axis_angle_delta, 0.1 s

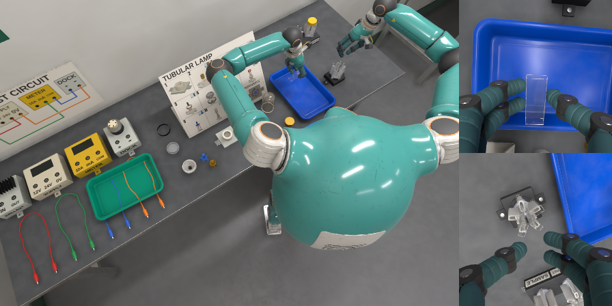R 552 -148 166, 6 21 -97, -25 95 19, 18, tips 0 -18 146, 12 17 147, -12 16 147. L 497 51 111, 10 -26 -96, -85 -53 5, 21, tips 0 20 146, 12 -18 146, -12 -18 147. Base. Camera -281 307 1074, 39 4 -92, -1 -100 -5

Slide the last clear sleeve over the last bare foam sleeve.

right position: -0.6 0.2 0.6; rotation: 0.15 -0.29 0.94 14.1; gripper: 1.8; thumb: 0.0 0.0 0.0; index: 0.0 0.0 0.0; middle: 0.0 0.0 0.0
left position: 0.0 -0.7 0.8; rotation: -0.33 0.20 0.92 14.6; gripper: 1.9; thumb: 0.0 -0.1 -0.1; index: 0.0 0.1 0.0; middle: 0.0 0.2 -0.1
